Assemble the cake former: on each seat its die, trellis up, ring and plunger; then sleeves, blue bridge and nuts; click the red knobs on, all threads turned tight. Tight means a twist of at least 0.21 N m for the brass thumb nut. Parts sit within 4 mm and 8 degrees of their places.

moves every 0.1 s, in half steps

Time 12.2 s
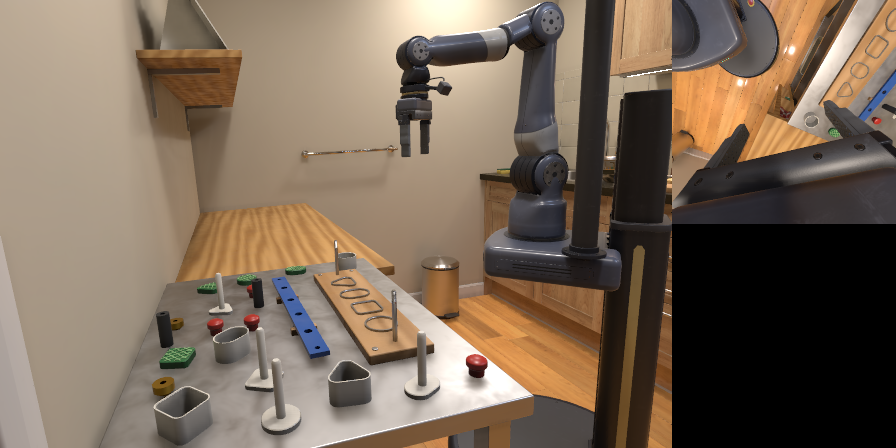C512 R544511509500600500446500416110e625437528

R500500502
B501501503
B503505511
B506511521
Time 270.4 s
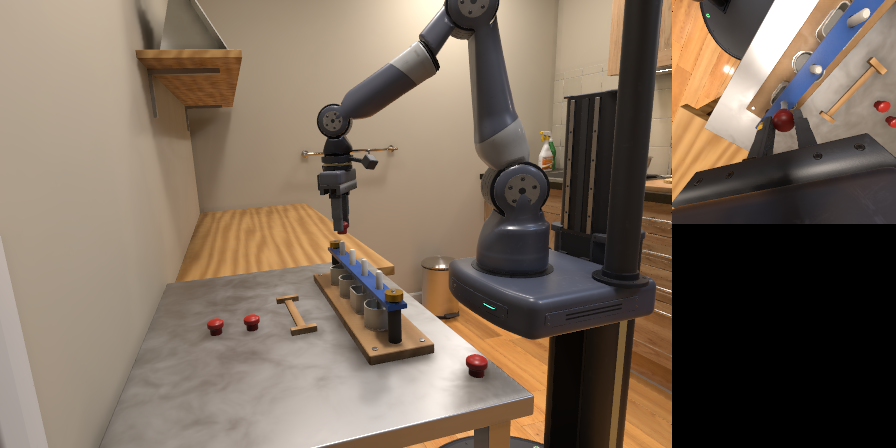C512 R497548478501600500464500407028e564440468

hold
hold
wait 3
R500506500
R500514498
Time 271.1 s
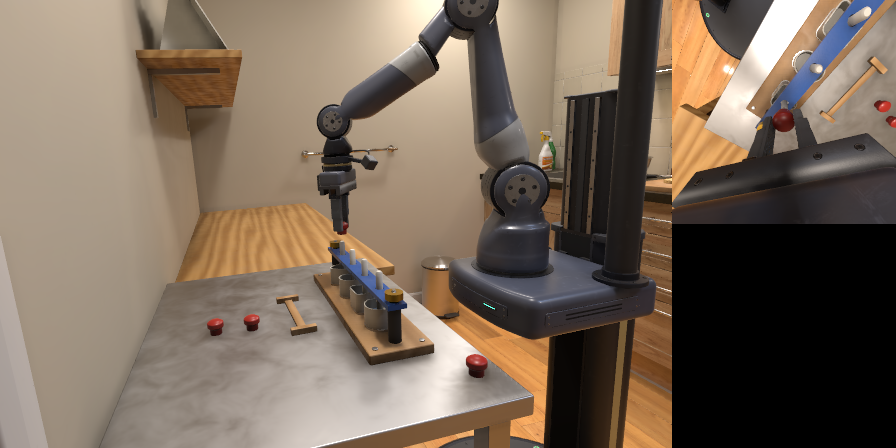C512 R496549478501600500464500407028e563440468

R500518500
R500520500
R500518500
R502516500
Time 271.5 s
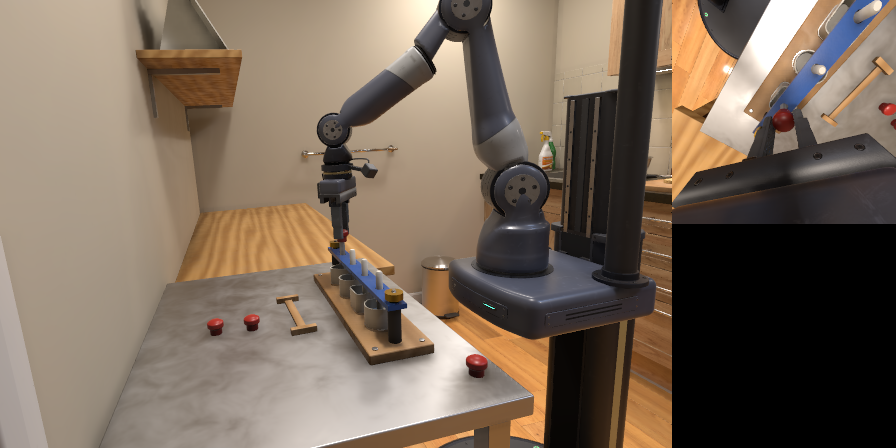C512 R496552478501600500464500407028e560441469

R502514502
R500510502
R500506500
hold
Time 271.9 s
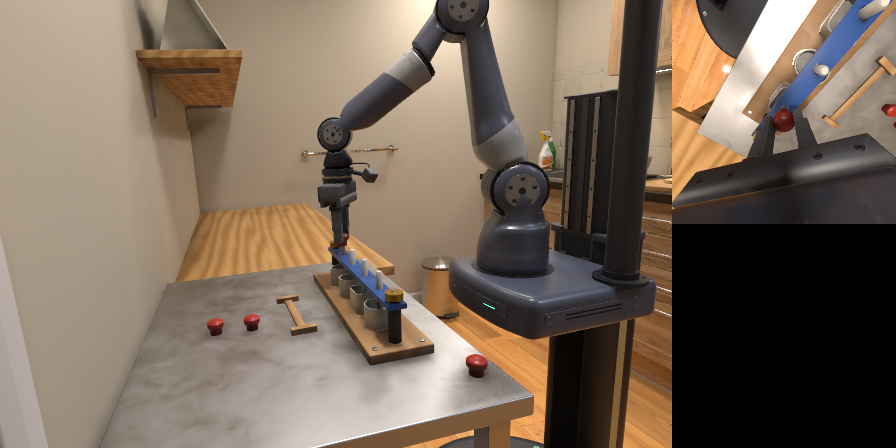C512 R496555478501600500464500407028e559441469

hold
R502508502
R502510502
R502514500
R500518500
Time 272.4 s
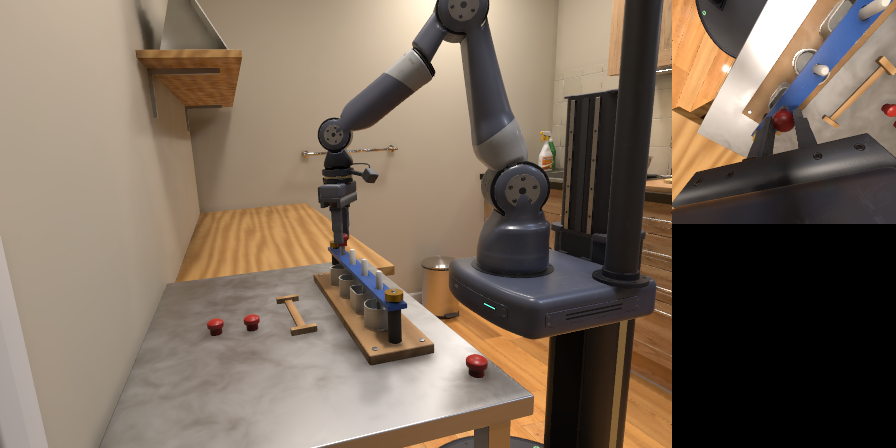C512 R496555478500600500464500407028e559441469

hold
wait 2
R502510502
R502502502
R502494500
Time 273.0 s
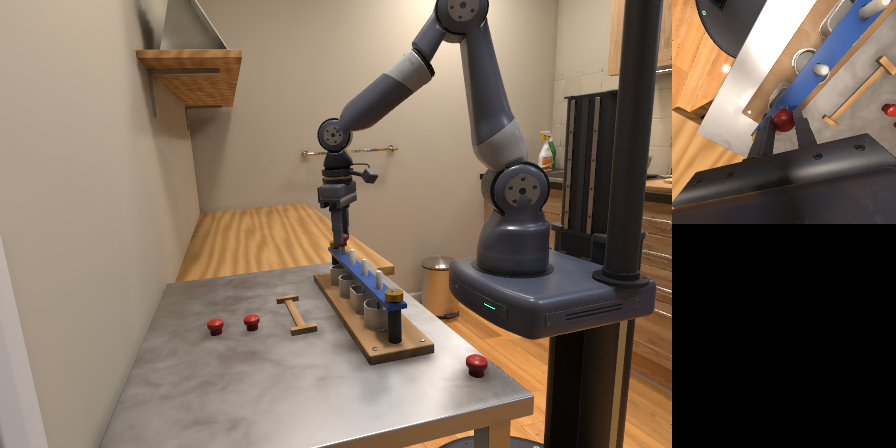C512 R496555478500600500464500407028e559441469

R502488500
hold
R502500502
R500508502
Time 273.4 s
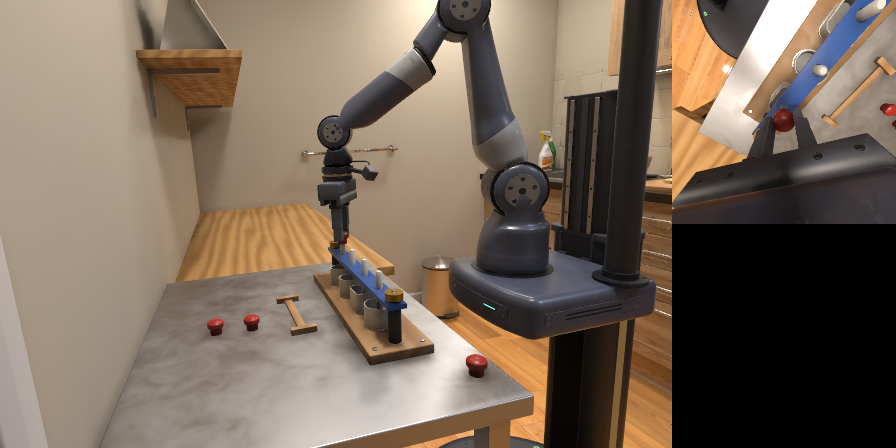C512 R496554478501600500464500407028e560441469

R500508500
R500506500
hold
hold
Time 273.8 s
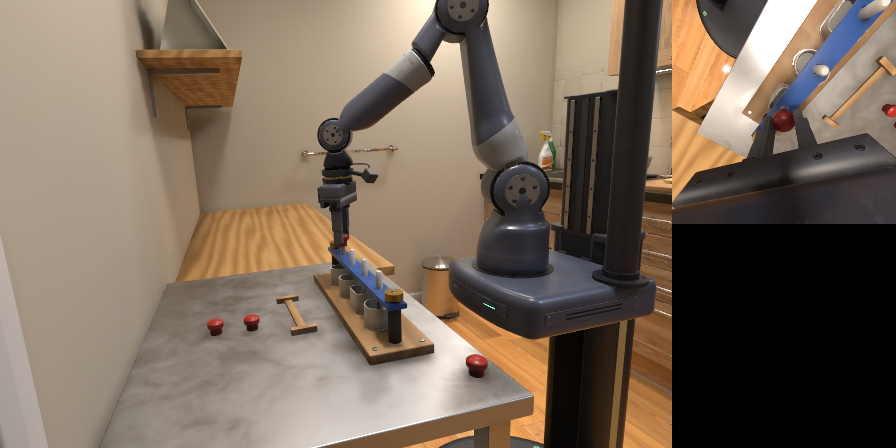C512 R496555478501600500464500407028e559441469

R502502500500500500511
hold
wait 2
R500498502
hold
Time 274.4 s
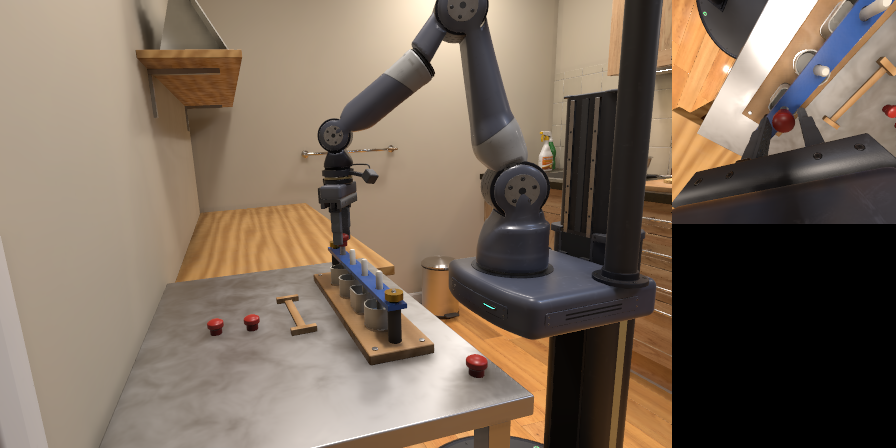C512 R496555478501600500464500407039e559441469

hold
R500500500
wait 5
R500486500
R500468500
R495450497
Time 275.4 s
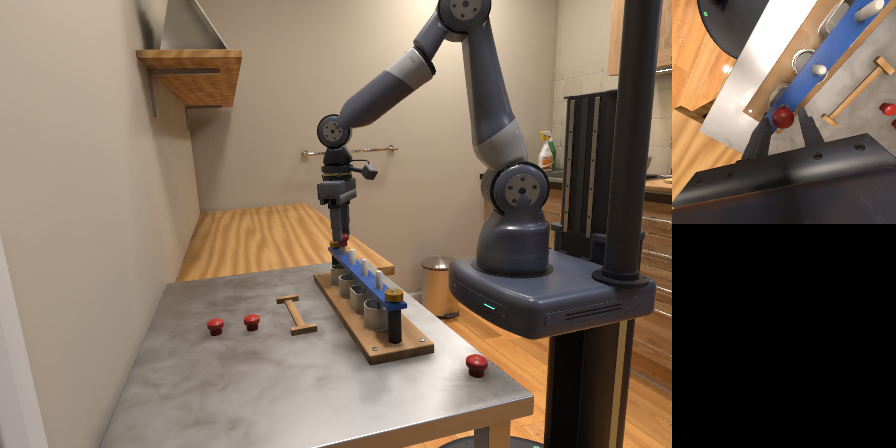C512 R496553478501600500464500407039e561441469

R485442489500496500500
R463466471500492500500
R441498454500488500506
R423528441500486500500
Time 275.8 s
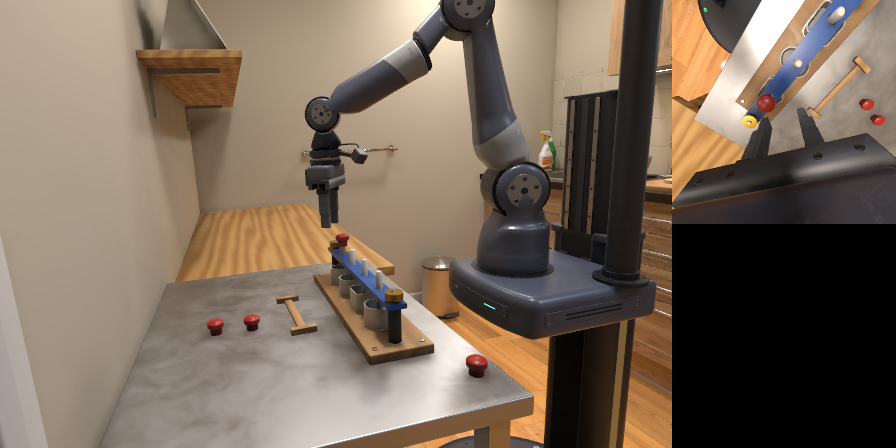C512 R490545473501600500468500405039e559441467

R415542433500484500500
R410548428500482500500
R408548428498482500500
R411548430498482502500
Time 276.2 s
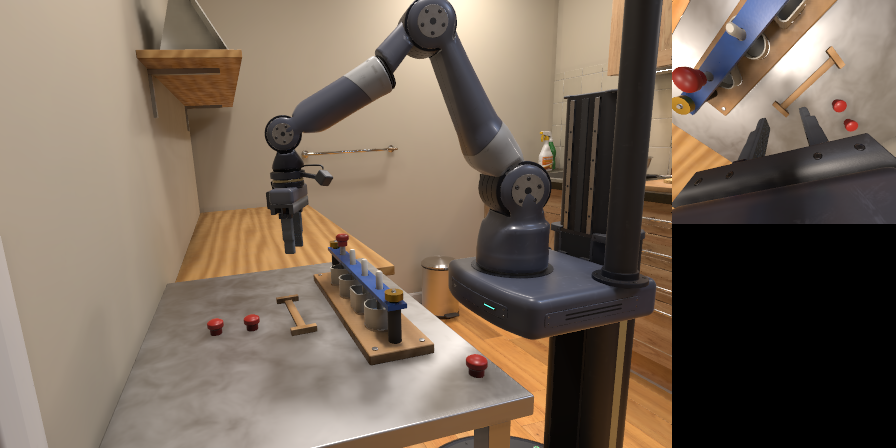C512 R469555457502600500482501402045e539451461

R411548432498482502500
R411548430498482502500
R411548430498482502500
R415546433498482502500
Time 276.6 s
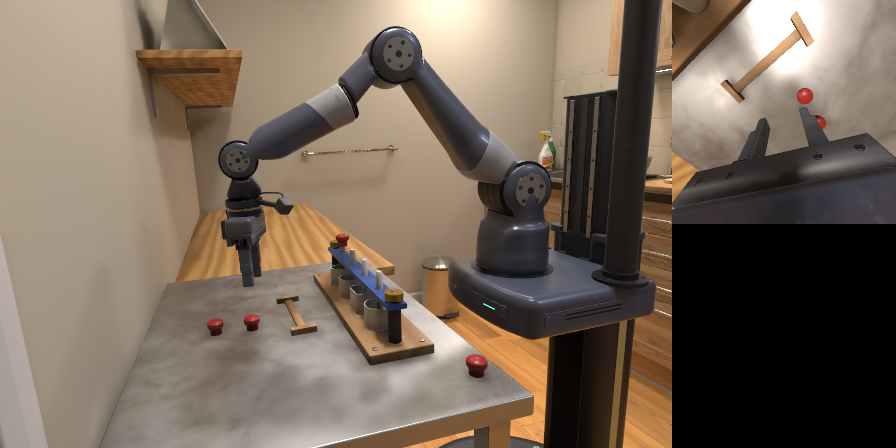C512 R449565442501600500495500400045e521466453

R421544438500482502500
R441532454500488502500
R463518471498492502500
R481506488
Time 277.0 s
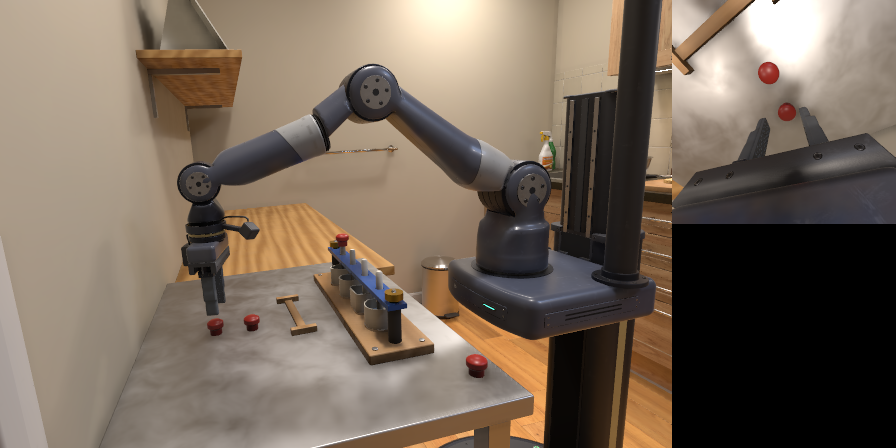C512 R435572431501600501505500400045e511480447

R495502497
hold
R502500502500500500500
R500498502
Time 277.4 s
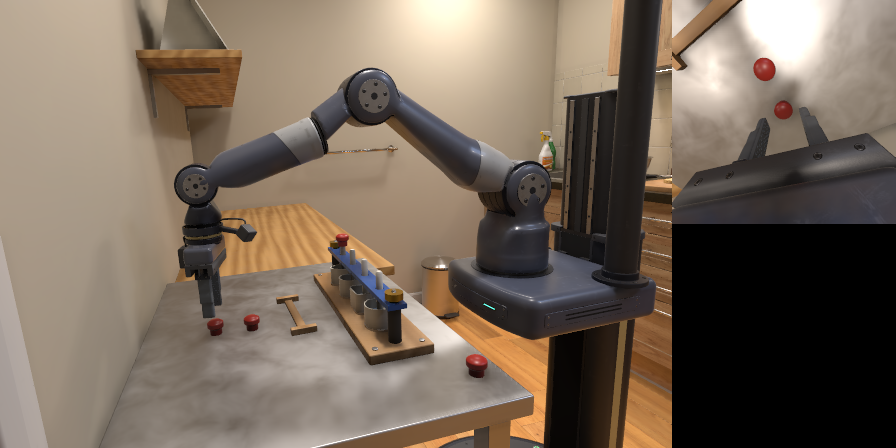C512 R435573431500600500505500400045e511481447

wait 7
R502498502
hold
hold
hold
hold
hold
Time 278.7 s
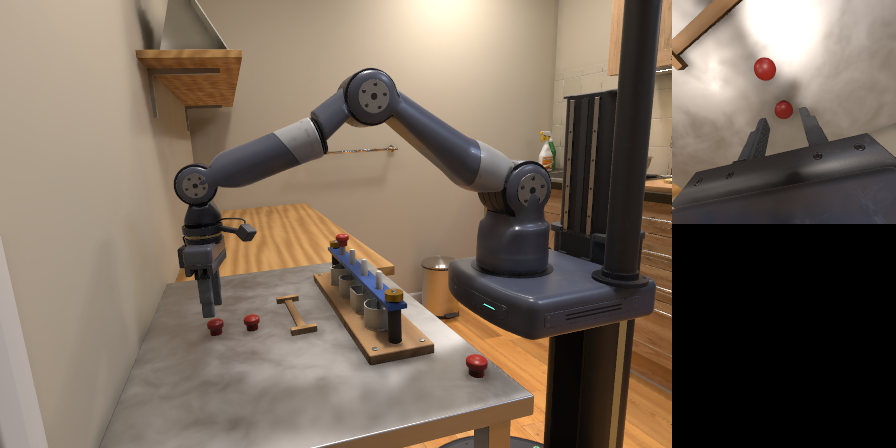C512 R434573431500600500505500400045e511481447

R502508502
R503520503
R503532503
R502536502
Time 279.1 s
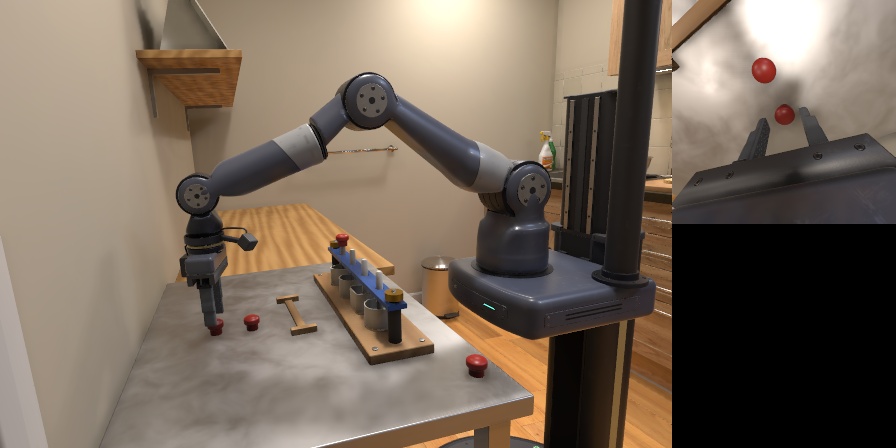C512 R435578431500600500505500400045e510483447

R502528500
R502516500
R500506502
hold
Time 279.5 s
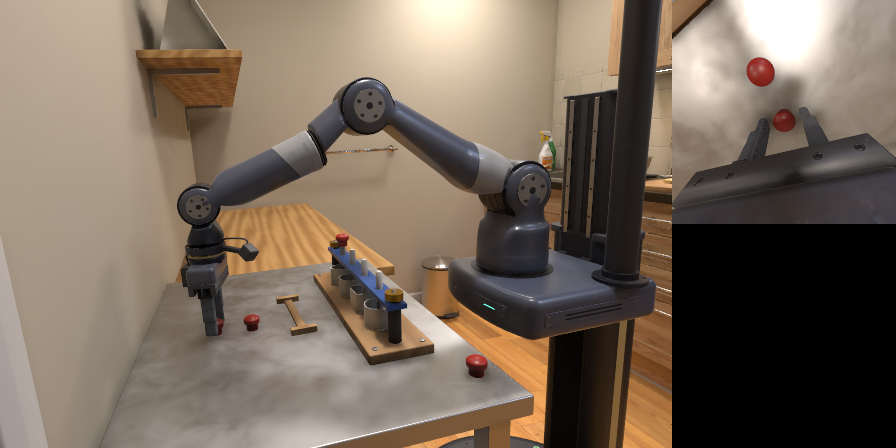C512 R435582431500600500505500400045e508485447

hold
R502498500500500500460
R502498500500500500460
R502498502500500500460
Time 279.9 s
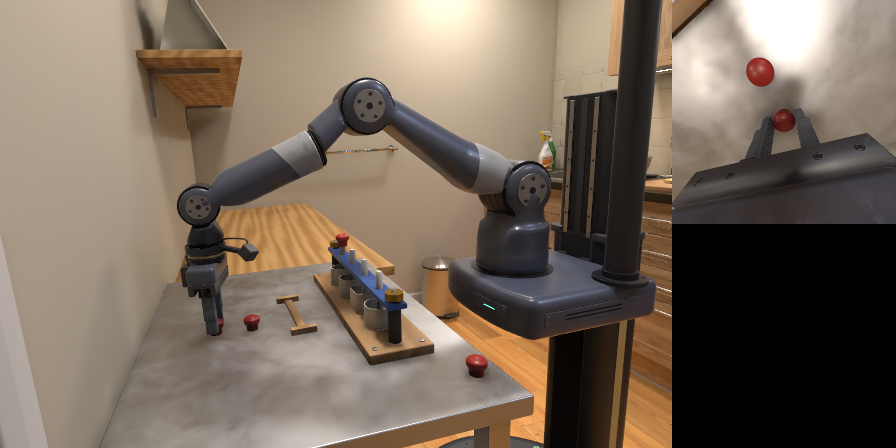C512 R435582431500600500505500400029e508485447

hold
hold
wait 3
R500486502
R502470502
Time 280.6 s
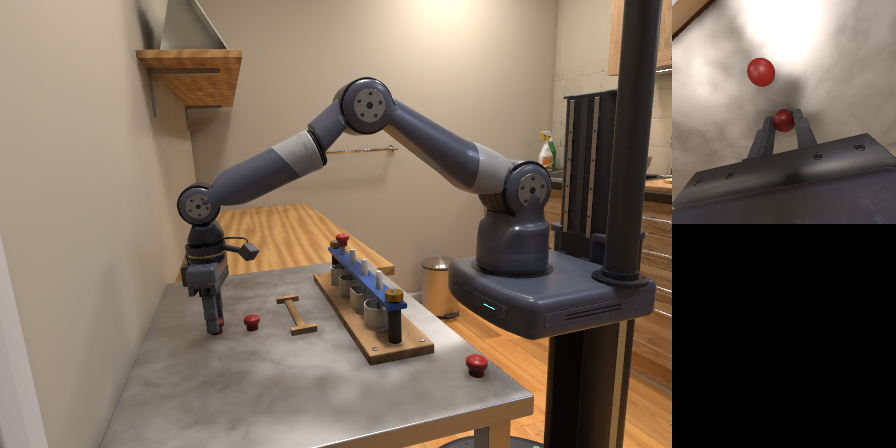C512 R435581431501600500505500400028e509485447

R516452507
R534444515
R557444526
R577450534
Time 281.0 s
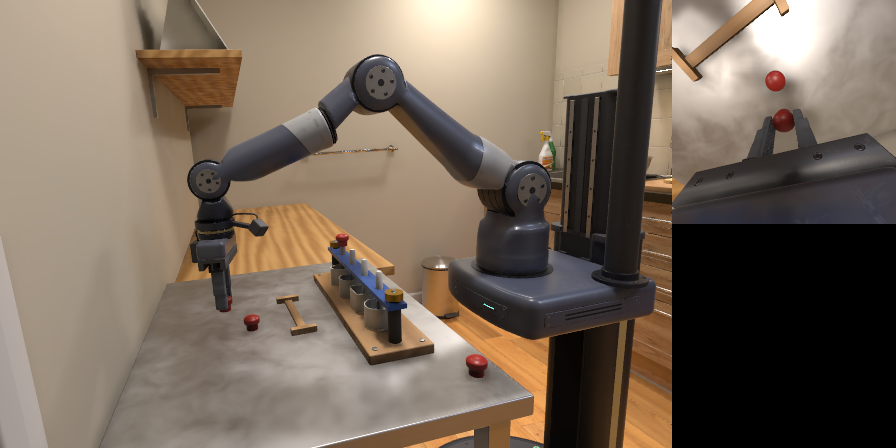C512 R439571433500600500505500400028e516473449

R593454541
R598458544
R600460543
R600460543
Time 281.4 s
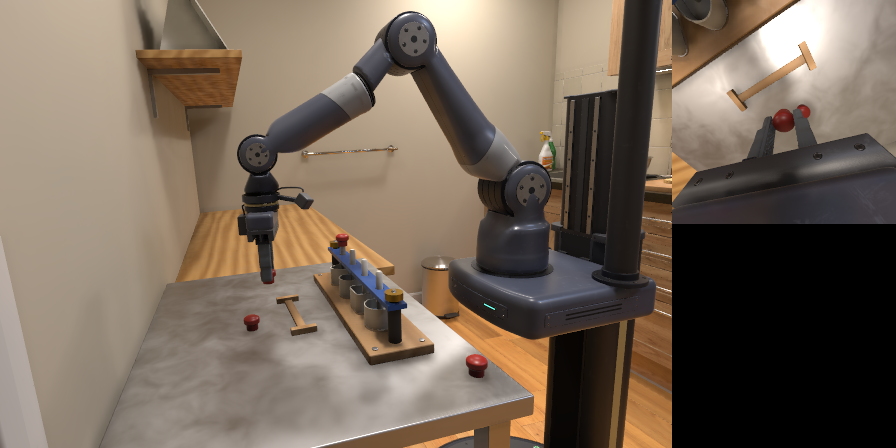C512 R462561443500600500505500400028e532456455

R600460545
R600460545
R602460545
R600462543
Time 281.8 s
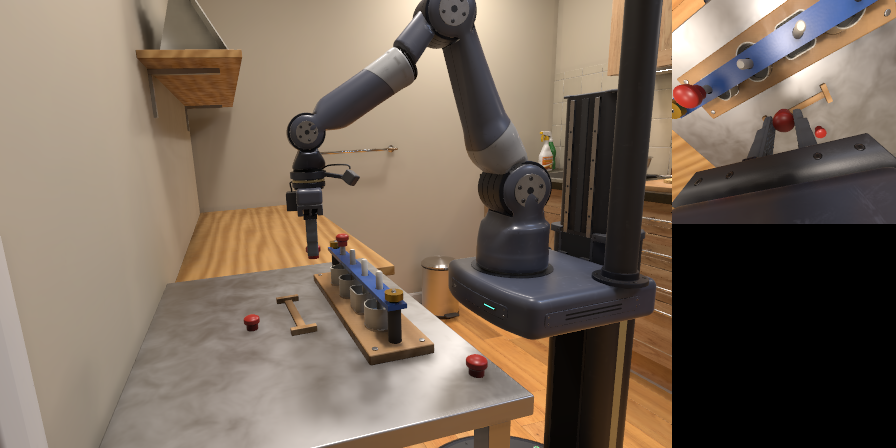C512 R481553451500600500505500400028e552444460

R588470538
R573478533
R548490522
R527500512
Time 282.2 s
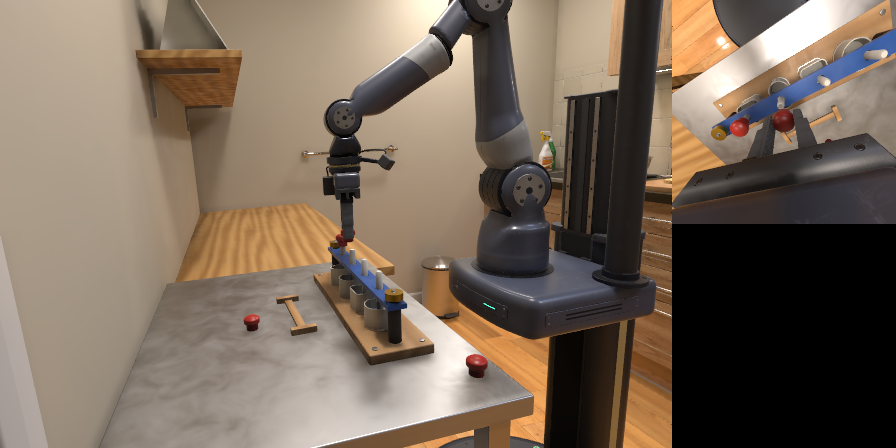C512 R499548458500600500505500400028e568439464

R511502506
hold
hold
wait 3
R498500500
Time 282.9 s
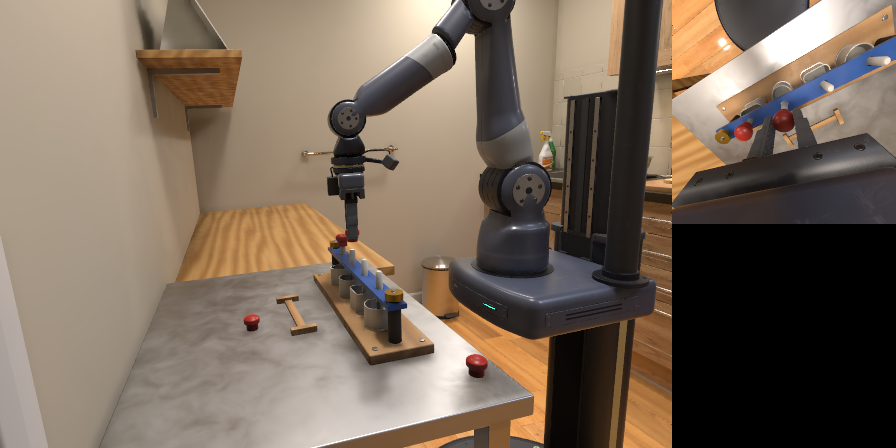C512 R502548459500600500505500400028e569439464

hold
hold
hold
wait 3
R500508500
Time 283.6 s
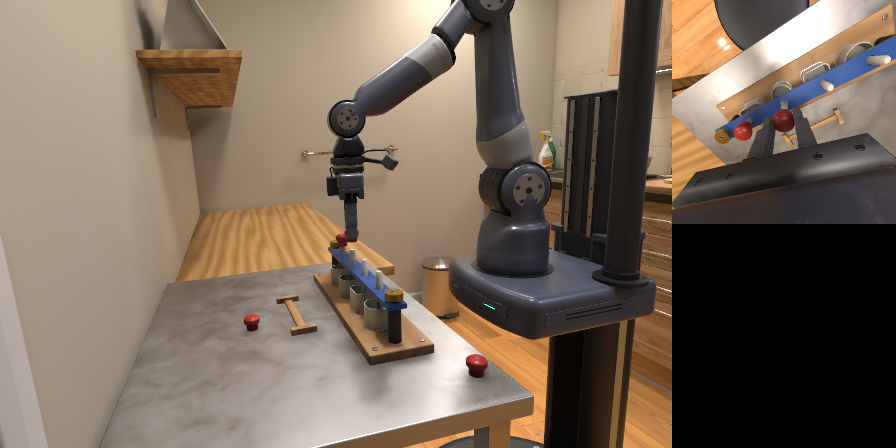C512 R501548459500600500505500400028e568439464

R500516500
R500518500
R502518502
R502518502
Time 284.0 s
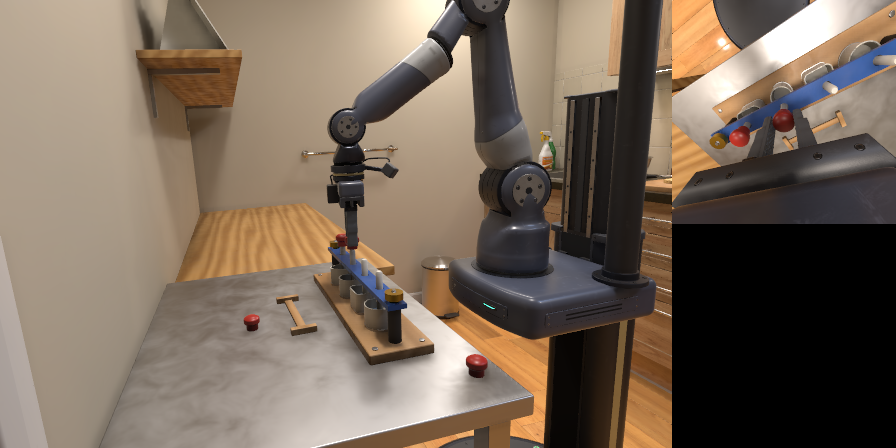C512 R501552459500600500505500400028e566439463

R500518502
R500514500
R500510500
hold
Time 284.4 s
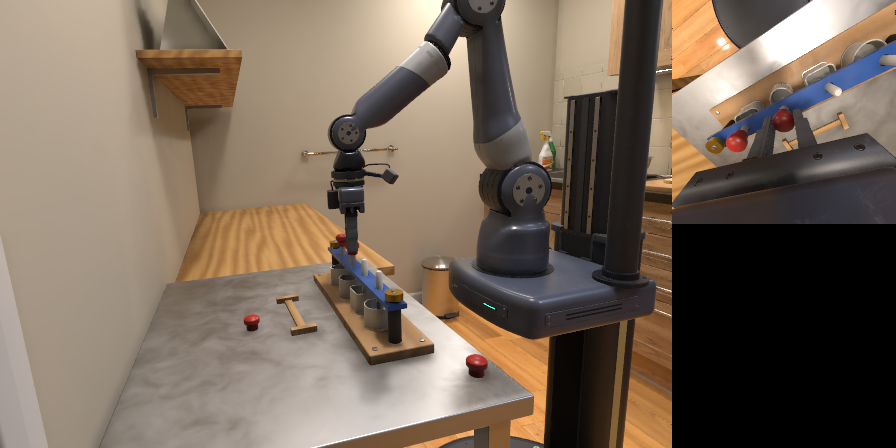C512 R501555459500600500505500400028e564440463

hold
R500508500
R500512502
R502516502
R502518500
hold
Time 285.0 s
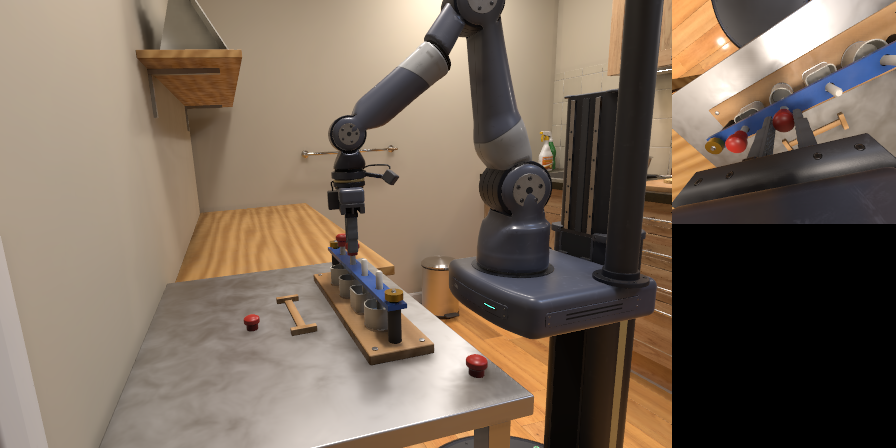C512 R501555459500600500505500400028e563440463

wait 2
R502510502
R502504502
R500496502
R500488502
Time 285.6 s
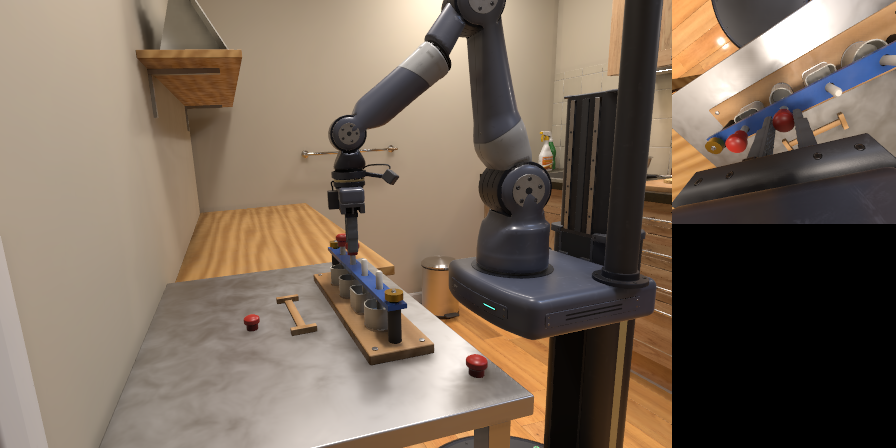C512 R501555459500600500505500400028e564440463

R500492500
R502500500
R500508500
R500508502
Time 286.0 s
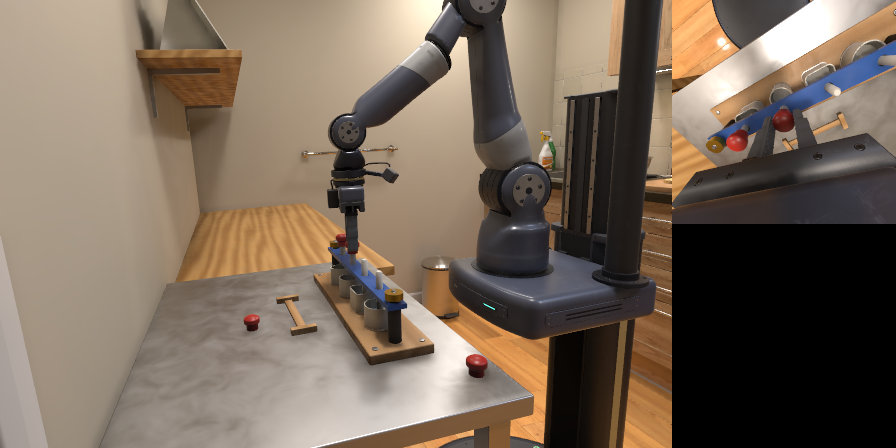C512 R501555459500600500505500400028e564440463

R500506502
hold
hold
R500502500500500500511
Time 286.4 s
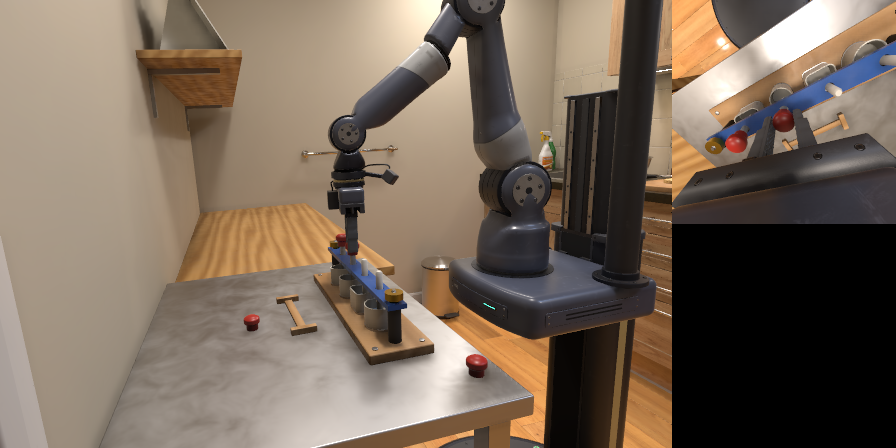C512 R501555459500600500505500400028e563440463

hold
hold
hold
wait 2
R500486502
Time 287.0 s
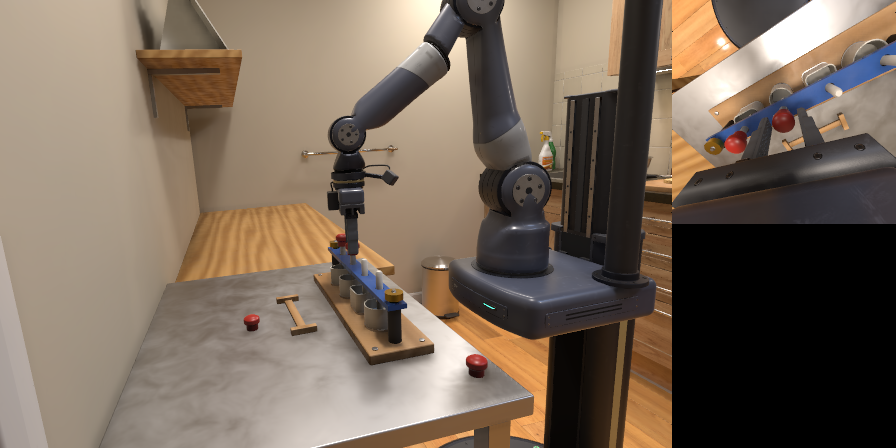C512 R501555459500600500505500400039e563440463

R500470502
R498452498
R489446494500498500500
R468466485500496500500
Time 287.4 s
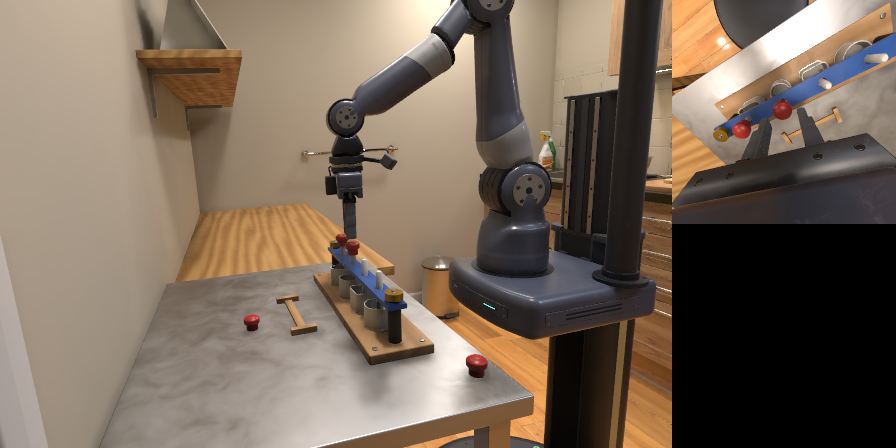C512 R501548458500600500505500400039e568439464

R447498473500494500506
R426530463500492498500
R416550455500490500500
R412558454500488500500
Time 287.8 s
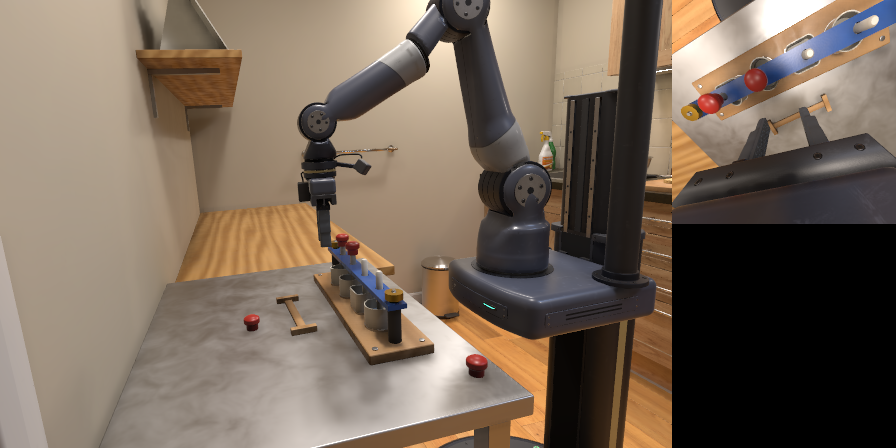C512 R485551451501600500512500401045e553444460

R410560452498488500500
R410560454498490502500
R410558454498490502500
R414554455498490502500
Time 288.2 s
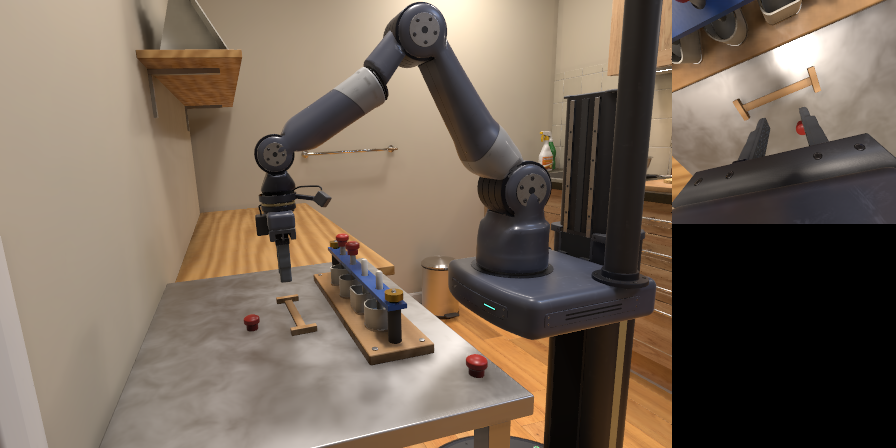C512 R468562442501600500519500402045e532456454

R421552458500490502500
R442538470500492502500
R466522483
R484508493498498502500
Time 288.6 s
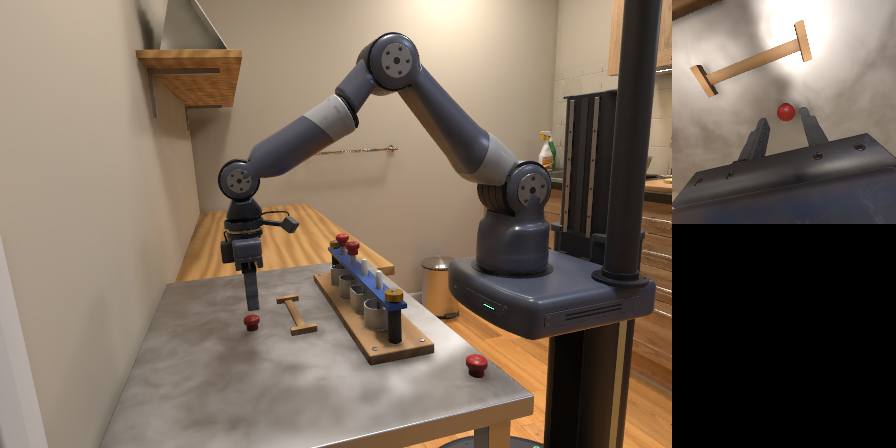C512 R452572434501600501525500403045e521468449

R496502499
hold
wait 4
R502496502
hold
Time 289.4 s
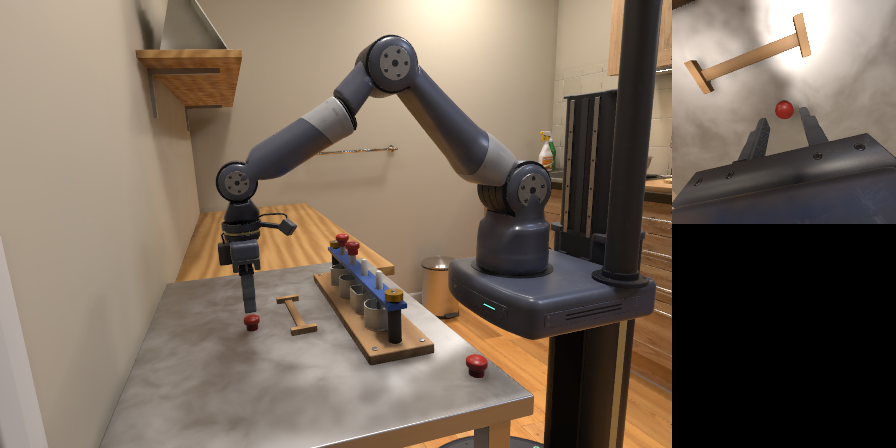C512 R451573434500600500526500403045e520468449

hold
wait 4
R502510500
R502522500
R502534502
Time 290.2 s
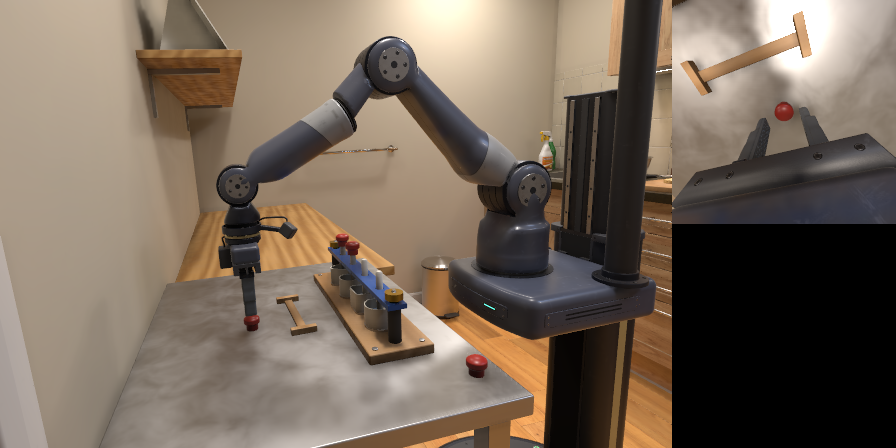C512 R451575434500600500526500403045e519469449

R502536502
R502528502
R502516502
R502506502
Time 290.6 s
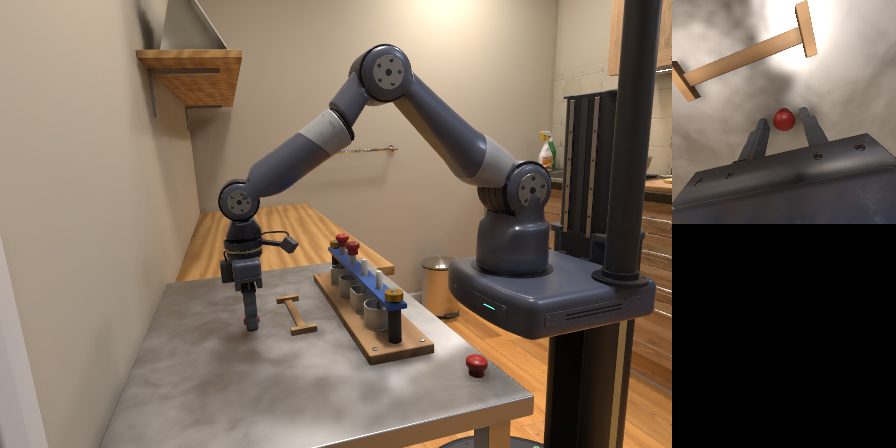C512 R451581434500600500526500403045e517472448

hold
hold
R502498500500500500460
R502498500500500500460
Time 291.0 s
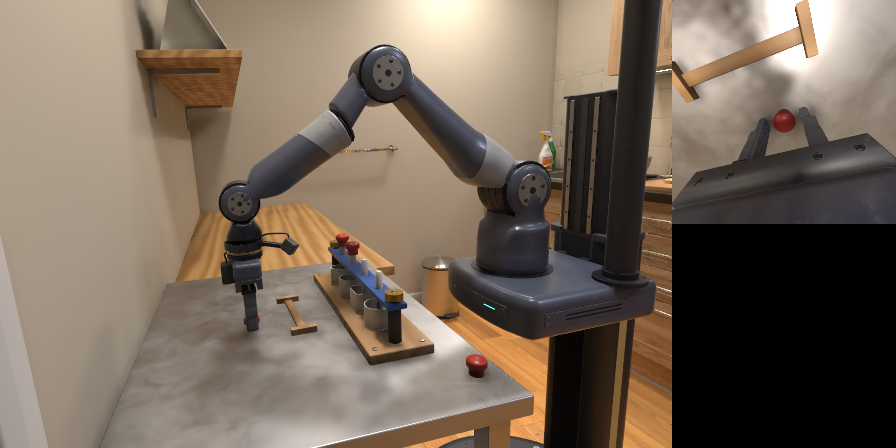C512 R451582434500600500526500403044e517472448

R500500502500500500460
R500500502500500500465
hold
R502498502
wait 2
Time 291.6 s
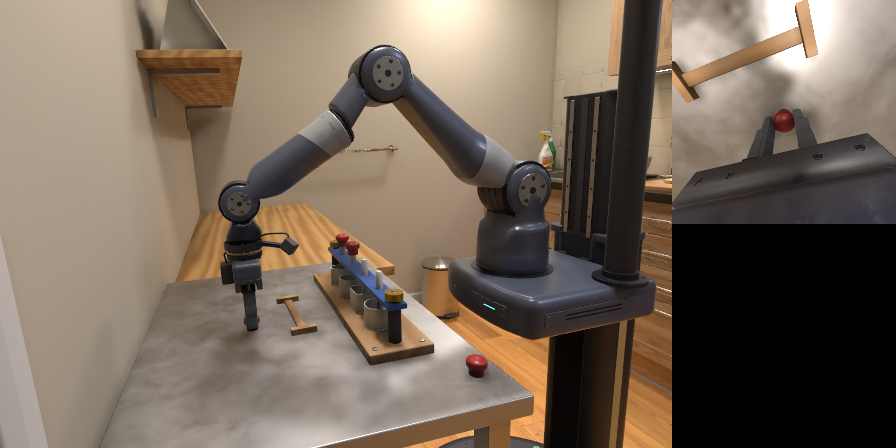C512 R451582434500600500526500403028e517472448

R504484501
R509468502
R530450506
R553438509
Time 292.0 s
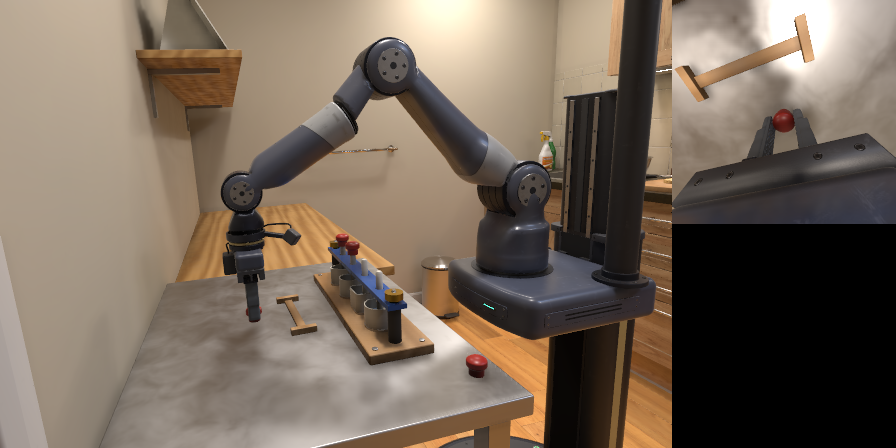C512 R453577434500600500526500403028e521467449

R580434511
R602438514
R610440517
R610442517
